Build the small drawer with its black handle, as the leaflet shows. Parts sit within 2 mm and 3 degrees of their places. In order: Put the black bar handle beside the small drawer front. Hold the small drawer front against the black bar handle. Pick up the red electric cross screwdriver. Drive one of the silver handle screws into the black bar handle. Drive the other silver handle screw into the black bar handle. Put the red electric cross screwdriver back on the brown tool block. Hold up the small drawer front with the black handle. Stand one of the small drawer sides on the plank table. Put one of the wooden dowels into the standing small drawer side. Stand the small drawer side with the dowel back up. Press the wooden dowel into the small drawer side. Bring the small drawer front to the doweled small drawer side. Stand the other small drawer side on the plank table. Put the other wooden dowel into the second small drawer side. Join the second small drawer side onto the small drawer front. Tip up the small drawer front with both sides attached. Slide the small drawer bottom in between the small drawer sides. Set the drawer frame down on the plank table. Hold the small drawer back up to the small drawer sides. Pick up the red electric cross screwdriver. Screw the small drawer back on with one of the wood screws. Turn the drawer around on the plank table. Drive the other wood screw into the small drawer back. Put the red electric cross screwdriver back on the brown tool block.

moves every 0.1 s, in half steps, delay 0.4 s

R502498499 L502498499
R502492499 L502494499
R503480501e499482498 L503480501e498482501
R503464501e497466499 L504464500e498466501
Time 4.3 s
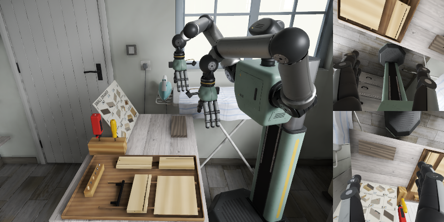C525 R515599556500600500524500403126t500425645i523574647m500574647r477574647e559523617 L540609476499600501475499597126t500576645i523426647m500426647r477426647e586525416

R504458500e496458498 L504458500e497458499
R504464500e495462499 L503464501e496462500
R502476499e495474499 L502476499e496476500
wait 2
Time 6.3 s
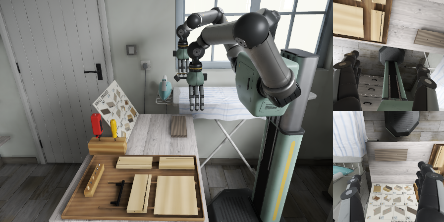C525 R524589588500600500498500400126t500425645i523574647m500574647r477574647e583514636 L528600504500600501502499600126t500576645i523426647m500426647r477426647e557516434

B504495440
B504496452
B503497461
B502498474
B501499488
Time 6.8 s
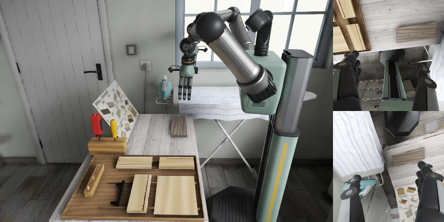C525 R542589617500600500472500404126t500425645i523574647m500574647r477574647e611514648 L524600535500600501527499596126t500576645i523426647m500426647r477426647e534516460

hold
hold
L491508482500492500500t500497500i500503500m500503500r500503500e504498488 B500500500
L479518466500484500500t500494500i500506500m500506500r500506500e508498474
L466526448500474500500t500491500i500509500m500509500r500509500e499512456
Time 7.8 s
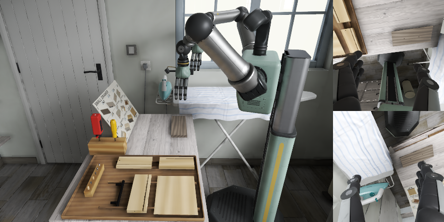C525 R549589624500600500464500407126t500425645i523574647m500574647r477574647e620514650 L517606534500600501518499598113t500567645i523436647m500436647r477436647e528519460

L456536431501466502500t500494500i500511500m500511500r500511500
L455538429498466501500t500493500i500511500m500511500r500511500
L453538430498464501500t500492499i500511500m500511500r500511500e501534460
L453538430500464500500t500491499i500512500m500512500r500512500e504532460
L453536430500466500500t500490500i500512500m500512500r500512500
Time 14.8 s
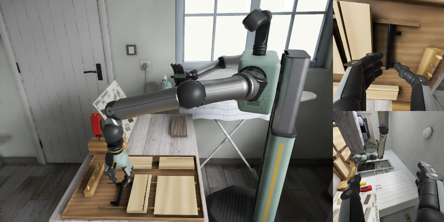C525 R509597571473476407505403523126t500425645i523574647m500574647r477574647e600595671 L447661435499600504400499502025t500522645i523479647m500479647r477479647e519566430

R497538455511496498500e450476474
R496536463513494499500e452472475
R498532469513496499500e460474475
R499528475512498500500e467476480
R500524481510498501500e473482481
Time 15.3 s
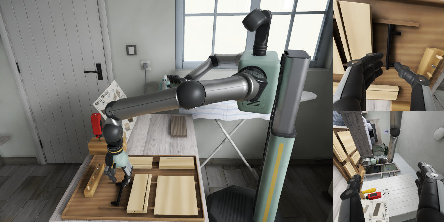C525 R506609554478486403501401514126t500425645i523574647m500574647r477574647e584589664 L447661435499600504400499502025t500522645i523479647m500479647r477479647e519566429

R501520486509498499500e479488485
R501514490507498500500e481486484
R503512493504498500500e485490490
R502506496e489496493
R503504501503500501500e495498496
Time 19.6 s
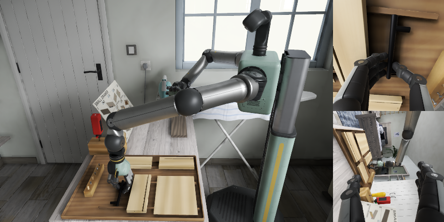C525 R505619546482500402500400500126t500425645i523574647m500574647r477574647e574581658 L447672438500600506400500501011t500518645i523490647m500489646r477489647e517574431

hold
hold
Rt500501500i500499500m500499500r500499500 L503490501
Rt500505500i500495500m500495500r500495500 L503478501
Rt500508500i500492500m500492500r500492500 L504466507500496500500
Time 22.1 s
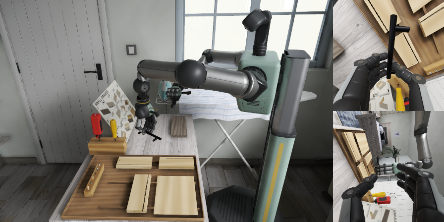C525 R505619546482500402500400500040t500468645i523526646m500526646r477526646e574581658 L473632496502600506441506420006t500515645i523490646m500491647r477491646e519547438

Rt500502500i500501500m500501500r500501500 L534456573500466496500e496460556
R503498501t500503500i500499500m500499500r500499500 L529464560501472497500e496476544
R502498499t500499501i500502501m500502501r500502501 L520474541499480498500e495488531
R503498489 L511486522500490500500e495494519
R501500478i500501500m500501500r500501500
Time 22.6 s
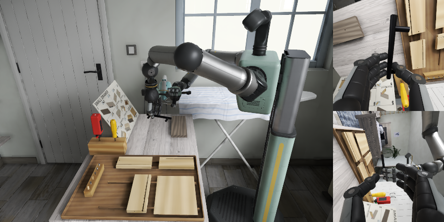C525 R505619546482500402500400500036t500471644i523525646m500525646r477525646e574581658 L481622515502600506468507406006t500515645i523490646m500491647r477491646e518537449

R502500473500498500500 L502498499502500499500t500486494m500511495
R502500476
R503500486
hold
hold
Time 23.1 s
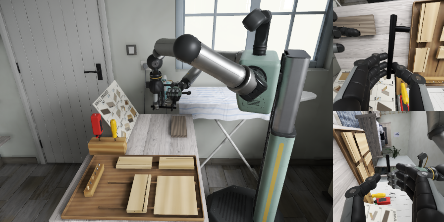C525 R505619544482500402500400500036t500472645i523526647m500526647r477526647e572581656 L485616525503600506483507402006t500515645i523490646m500491647r477491646e518533455

hold
hold
hold
L503498498
L504496500
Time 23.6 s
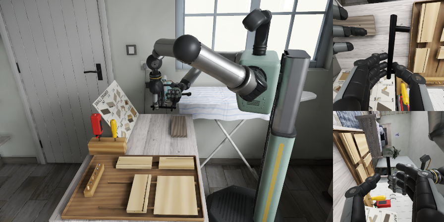C525 R505619541483500401500400501036t500472645i523526646m500526646r477526646e572582656 L485616525503600507483507402006t500515645i523490646m500491647r477491646e518533455

hold
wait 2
R499496487503500501500
R495496473503498501500
R494494455504498500500
R492496444506498499500
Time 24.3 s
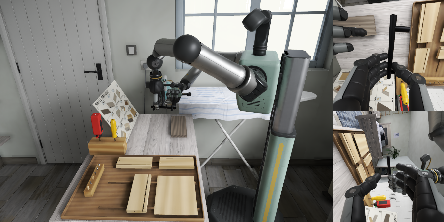C525 R505619541483500401500400501036t500472645i523526646m500526646r477526646e572582656 L486616525503600507483507402006t500515645i523490646m500491647r477491646e518533455

R491496442e464496463
R495498449503500501500e469496465
R497500464
R499498479
R502500492
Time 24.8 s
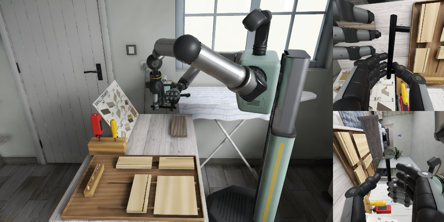C525 R502619529485503401499400497036t500472645i523526646m500526646r477526646e564580648 L486616525503600507483507402006t500515645i523490646m500491647r477491646e518533455

R503498498
hold
Rt500502500i500499500m500499500r500499500
Rt500505500i500495500m500495500r500495500
Rt500505500
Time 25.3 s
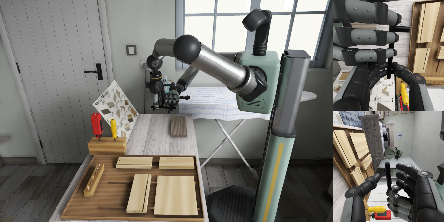C525 R501619523485504401500400496036t500472645i523526646m500526646r477526646e561581645 L485616525503600507483507402006t500515645i523490646m500491647r477491646e518533455

Rt500505500i500495500m500495500r500495500
Rt500505500i500495500m500495500r500495500
Rt500505500i500495500m500495500r500495500
Rt500505500i500495500m500495500r500495500 Lm500512494
Rt500505500i500495500m500495500r500495500
Rt500505500i500495500m500495500r500495500
Rt500505500i500495500m500495500r500495500
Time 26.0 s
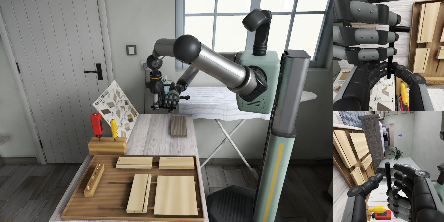C525 R501619523485504401500400496022t500479645i523519646m500519646r477519646e561581645 L485616525503600507483507402006t500515645i523490646m500491647r477491646e518533455

Rt500505500i500495500m500495500r500495500
Rt500500499i500495500m500495500r500499500
Rt500505498i500498499m500498499r500498499
Rt500514494i500495497m500494497r500493497
Rt500522489i500491495m500491495r500489495
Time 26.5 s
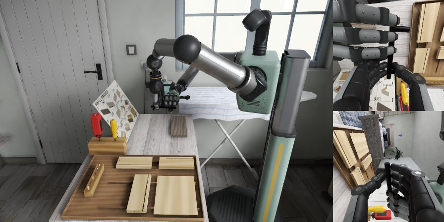C525 R501619523485504401500400496010t500485645i523512647m500513647r477513647e561581645 L485616525503600507483507402006t500516645i523490646m500491646r477491646e518533455

Rt500523488i500489495m500489495r500488495
Rt500522489m500488495
hold
hold
Rr500488495 Lt500493498i500503499m500506498r500503499
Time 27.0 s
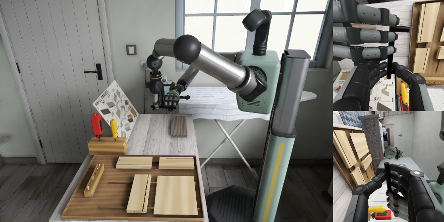C525 R501619523485504401500400496007t500487644i523511646m500511646r477511646e561581645 L485616525503600507483507402006t500516645i523490646m500491646r477491646e518533455

Lt500500501i500501500m500501500r500501500
Lt500501500i500499500m500499500r500499500
hold
Lt500500499i500499500m500499500r500499500
Lt500501499i500499499m500499499r500498499
Lt500505499i500495499m500495499r500495499
Lt500509499i500490500m500489500r500489500
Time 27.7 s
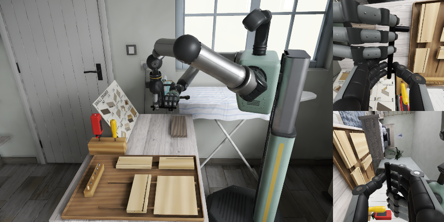C525 R501619523485504401500400496006t500487644i523511646m500511646r477511646e561581645 L485616525503600507483507402010t500518645i523489647m500489647r477490647e518533455

Lt500510500i500487501m500487501r500487501
Lt500510501i500488501m500487501r500487501
Lt500506500i500492500
Lt500503500
hold
hold
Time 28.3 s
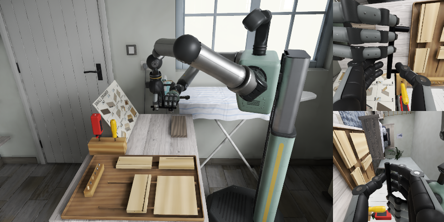C525 R501619523485504401500400496006t500487644i523511646m500511646r477511646e561581645 L485616525503600507483507402030t500526645i523478647m500478647r477479646e518533455

L504490500
L503474501e513474511
L503452501e523460514
L503432501e525458515
L503432501e527456519
L503444501e526462520
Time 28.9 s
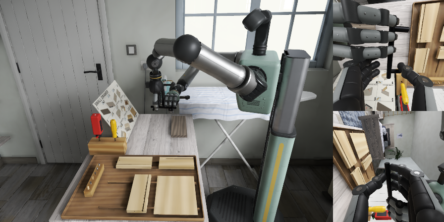C525 R501619523485504401500400496006t500487644i523511646m500511646r477511646e561581645 L486615525503600507483507402040t500530645i523472647m500472647r477472647e519531455

L503464501
hold
L502498499
hold
hold
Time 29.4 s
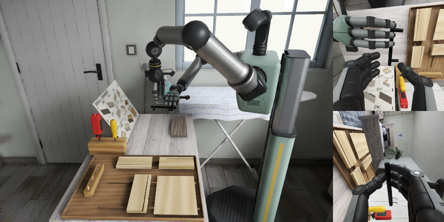C525 R502619523485504401500400496006t500487644i523511646m500511646r477511646e561581645 L486600525503600507483507402040t500530645i523472647m500472647r477472647e526521458

R505502509506498506500
R506506517512498512500
R509510527520496518500
R511514533527494521500
R511516538530494522500
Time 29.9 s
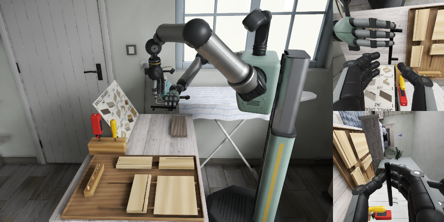C525 R501619523485505401500400495006t500487644i523511646m500511646r477511646e562580645 L486599525503600507483507402040t500530645i523472647m500472647r477472647e526521458

R512516535530494522500 Lt500501500i500498500m500498500r500498500
R512516535528492523500e512466509 L503504505500506500500t500505500i500495500m500495500r500495500
R512516535528490523500e516470511 L502510508499516503500t500508500i500491500m500492500r500491500
R510516536528488520500e511464503 L503516512499526503500t500510500i500489500m500490500r500489500
R512516535528486520500e510466501 L503522517501534502500t500512500i500489500m500489500r500488500
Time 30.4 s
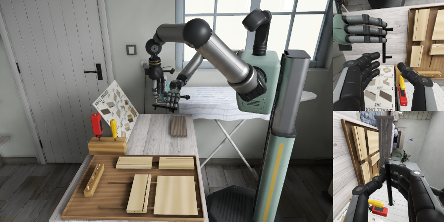C525 R504624532487524404518405474006t500487644i523511646m500511646r477511646e564566647 L486599525503600507483507402040t500530645i523472647m500472647r477472647e526521458

R511516533528486520500t500520490i500488495e511470503 L503524517501536502500t500512500i500489500m500488500r500489500
R509516534528486520500e507476500 L503524517499536503500t500513500i500488500m500488500r500489500
R512516535528484520500e507468496 L504524519499536503500t500513500i500488500m500488500r500489500
R512518535527482519500e506468494 L504524519501536502500t500513500i500488500m500488500r500488500
R511518533529482517500e502474492 L503524517501536502500t500512500i500489500m500488500r500488500
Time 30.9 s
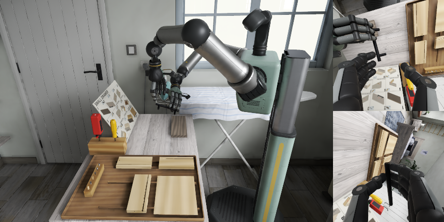C525 R506629542489546412540421454006t500487644i523511646m500511646r477511646e568558649 L486603528503600506462507408064t500541645i523459647m500460647r477459647e525521461

R511516533528482516500e500472488 L503524517499536503500t500513499i500489499m500489499r500488499e484514519
R511516533525480515500e499476487 L503524517499536503500t500511500i500489500m500489499r500489499e480522517
R511518533527478514500e498476485 L501524518501536502500t500509500i500492500
R511518533527478514500e494478483 L501524518501536502500r500496500
R511516533527478514500e495482484 L503524517499536503500
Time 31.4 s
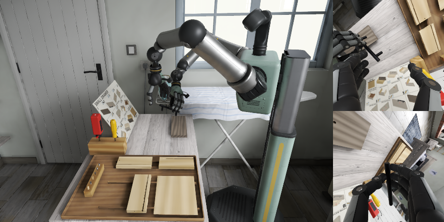C525 R509635551492566426561444444006t500487644i523511646m500511646r477511646e570550648 L486611533503600505432505426100t500559645i523442647m500441648r477441647e522523466

R512516532526478512500e492480479 L504524519499536503500e483520518
R511516533525476511500e491482477 L503522517501536502500e479526515
R510518532527476510500e489488478 L502524515501536502500
R511518533527474510500e487488475 L503526517501536502500
R511518533526474508500e486490476 L503524517499536503500
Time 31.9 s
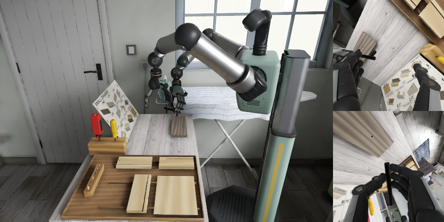C525 R511641561496582444578467447006t500487644i523511646m500511646r477511646e569543644 L486618538502600503411503454119t500569645i523432647m500432647r477432647e518526471

R511518533525474506500e485492474 L504522519499536503500e487516524
R512518532525474503500e484492470 L504524519498536501500e482528520
R511518533525474503500e484498473 L500524516500536500500e486522523
R511518533525472503500e482496471 L500524516500536500500
R510518532524472502500e480502470 L503524517501536502500
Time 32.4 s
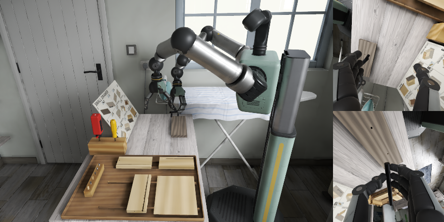C525 R514647571500594465591486462006t500487644i523511646m500511646r477511646e567540638 L486625543501600503401502488120t500570645i523432647m500432647r477432647e515530476

R510520532523474500500e480508475 L506524517499536503500
R510524529521476499500e481508472 L503524517499536503500
R509528523516482500500e481516481 L501524518500536500500e488522523
R507530515510488501500e483530494 L501524518500536500500e485528521
R505528504504494500500e486528499 L503524517498536501500
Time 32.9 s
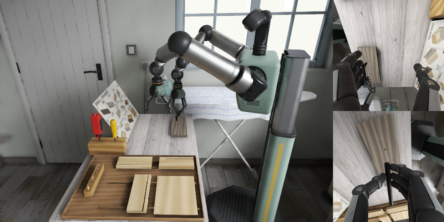C525 R516652581504599488599494485006t500487644i523511646m500511646r477511646e562540631 L486632547502600502403501522120t500570645i523432647m500432647r477432647e513533482

R503522501e489520497 L503524517499536503500
R503510501e493512497 L503522517501536502500
L504522519500536500500e491522524
L503524517500536500500e487530522
L502524515500534500500e493522523
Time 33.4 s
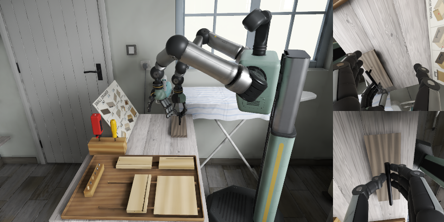C525 R517660585506600499600494497006t500487644i523511646m500511646r477511646e558545628 L486639552501600500416501555120t500570645i523432647m500432647r477432647e511537488

L503520512498528501500e497514523
L503512510499520503500e500508519
L503504505501510502500
hold
L502498499500500500500
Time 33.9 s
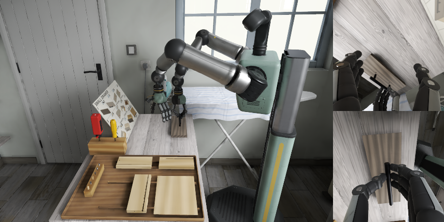C525 R517661585506600499600494497006t500487644i523511646m500511646r477511646e558545628 L486646557501600500437501578120t500570645i523432647m500432647r477432647e510541493

hold
hold
hold
R502502499
R501506497501500497500
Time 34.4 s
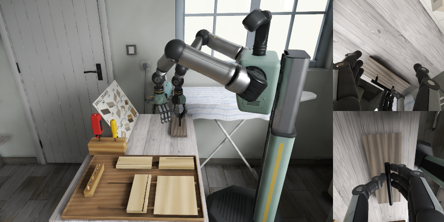C525 R517661585505600499600495497006t500487644i523511646m500511646r477511646e558545628 L486648558500600499445500584120t500570645i523432647m500432647r477432647e510542495

R501508497500500496500
R501508497499502494500
R502504499
hold
hold
hold
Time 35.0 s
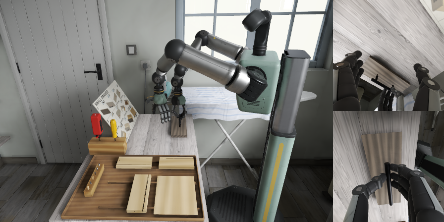C525 R517663585508600499600492496006t500487644i523511646m500511646r477511646e557547627 L486648558500600499445500583120t500570645i523432647m500432647r477432647e510542495

hold
hold
R501498497
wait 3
R503502501
R504504502
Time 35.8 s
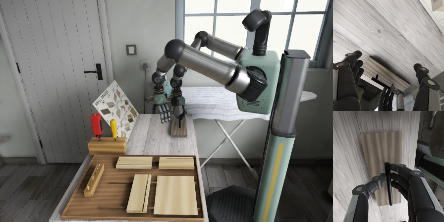C525 R517664585509600499599491496006t500487644i523511646m500511646r477511646e557547627 L486648558500600499445500583120t500570645i523432647m500432647r477432647e510542495

R504506502
R503504501m500487494r500487494
hold
hold
hold
Rt500510496i500494498m500494498r500494498
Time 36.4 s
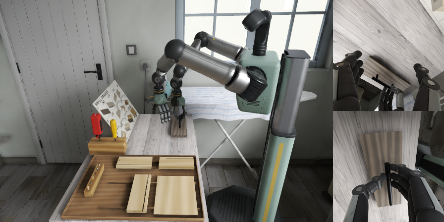C525 R517665585509600499599491496006t500487644i523511646m500511646r477511646e556548627 L486648558500600499445500583120t500570645i523432647m500432647r477432647e510542495

Rt500501500i500499500m500499500r500500501
Rt500499500i500501500m500501500r500501500
hold
Rt500500499i500501499m500501499r500501499
Rt500499500i500501500
Rt500495500i500506500m500505500r500505500
Rt500490500i500509500m500509500r500509500
Rt500490500i500510500m500510500r500509500
Rt500493500r500507500
Rt500497500
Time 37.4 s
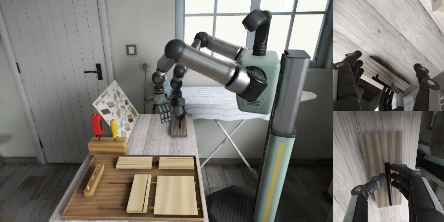C525 R517665585509600499599491496011t500484645i523513646m500513646r477514646e556548627 L486648558500600499445500583120t500570645i523432647m500432647r477432647e510542495

hold
hold
hold
R502484499
R502468499
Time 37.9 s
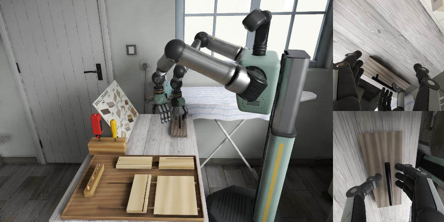C525 R517665585509600499599491496031t500475645i523524646m500524646r477524646e556548627 L486648558500600499445500583120t500570645i523432647m500432647r477432647e510542495

R502450499
R503440501
R503446501
R502460499
R502480499
R500492500
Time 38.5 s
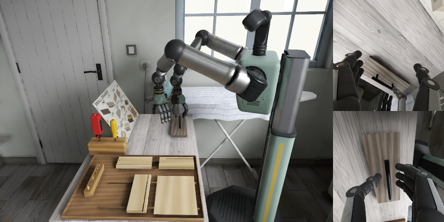C525 R517657585509600499600491496032t500475645i523524646m500524646r477524646e559542628 L486648558500600499445500583120t500570645i523432647m500432647r477432647e510542495

hold
hold
hold
hold
R502476499
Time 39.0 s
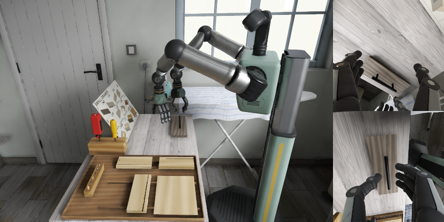C525 R517650585509600499599491496032t500475645i523524646m500524646r477524646e561539628 L486648558500600499445500583120t500570645i523432647m500432647r477432647e510542495

R503452501498500501500t500497500i500502500m500502500r500502500
R504432502497502502500t500494500i500506500m500506500r500506500e526462505
R504424507496506500500t500491500i500509500m500509500r500509500
R505434513492514502500t500489500i500511500m500511500r500511500
R507452519486520504500t500488500i500511500m500511500r500511500
R508466525481524504500t500488500i500511500m500511500r500511500
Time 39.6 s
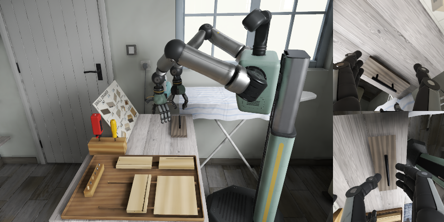C525 R517641585508600498600491495036t500472645i523526646m500526646r477526647e565534629 L486648558500600499445500583120t500570645i523432647m500432647r477432647e510542495

R508474528480528505500t500489500i500510500m500510500r500510500
R510480529479528503500t500492500i500507500r500507500
R510480529478528502500 L503498498500502500500
R511480526479528501500 L505500501500508500500
R508480525479528501500 L509500507500516500500
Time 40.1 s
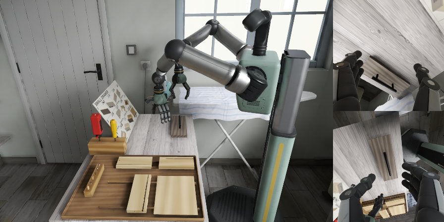C525 R518629590504599485598493479064t500459645i523540647m500540646r477541647e574531640 L486648558500600499445500583120t500570645i523432647m500432647r477432647e510542495

R509480527477526500500 L514500512500524500500
R510478529476526498500 L518500515500532500500
R509478527476526498500 L519502516502534499500
R508480525476526496500e549526536 L519502516502536499500
R510482524475526494500 L518502515500536500500e501504518
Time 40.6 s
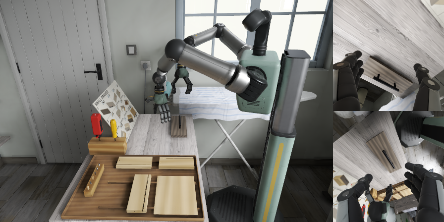C525 R521623598494593463588487454075t500453645i523546647m500545646r477546647e592540660 L488648560500600499455500589120t500570645i523432647m500432647r477432647e510541497

R508480525475524494500 L518502515500534500500e498512515
R509480527475524494500 L519502516500534500500e500510516
R508480525475524494500 L519502516502536499500
R511480526474522492500 L519502516502536499500
R508478525473522490500 L518502515500534500500
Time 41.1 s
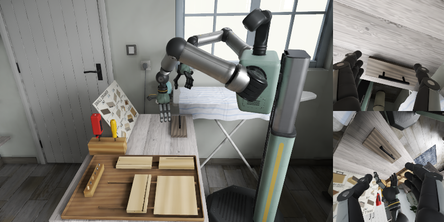C525 R523617606486582444573471439075t500453645i523546647m500545646r477546647e607548670 L493649565500600500487500599120t500570645i523432647m500432647r477432647e511542501

R508478525473520490500 L518502515500534500500
R508480525472520489500 L518502515500536500500
R507482524472520489500 L518502515500536500500
R508480525472518489500 L518500515502534499500
R510480524469516488500 L518500515502534499500
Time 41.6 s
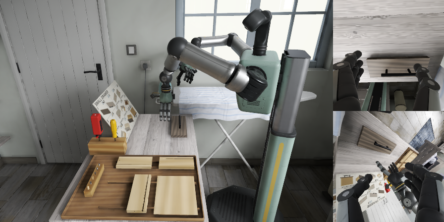C525 R525612614479567429556450435075t500453645i523546647m500545646r477546647e619558675 L497650570500600500521500598120t500570645i523432647m500432647r477432647e513541505

R509480523469516488500 L518502515500534500500
R507480524471516487500 L516502516500536500500
R508480525470514485500 L518502517500536500500
R508482525470512485500 L518502515500534500500
R508482525470512485500 L518502515502534499500
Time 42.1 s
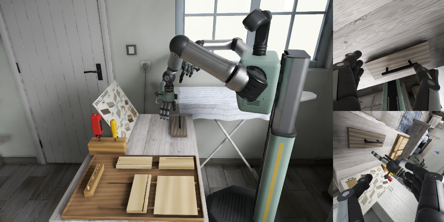C525 R527606621472549417538427444075t500453645i523546647m500545646r477546647e629566678 L502651575500600500552500585120t500570645i523432647m500432647r477432647e515539510

R509480523470510485500 L518502515502536499500
R509480523469510484500 L518502515500536500500
R507480524469508484500 L518500515500534500500
R508480525468508486500 L519502516500534500500
R507480524467506485500 L519502516500536500500e504510519
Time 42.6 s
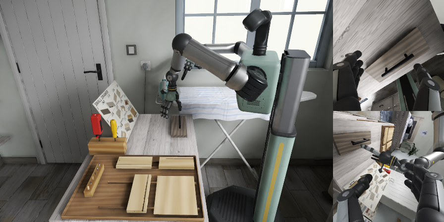C525 R529601629467528410521409464075t500453645i523546647m500545646r477546647e636573678 L507652580501600500578500562120t500570645i523432647m500432647r477432647e519538516

R509482523469504484500 L518502515502536499500
R508486516476504487500 L515502514502534499500
R506488510481504492500 L518502515500534500500
R505492504491502496500 L519500516500536500500
L518500515500534500500
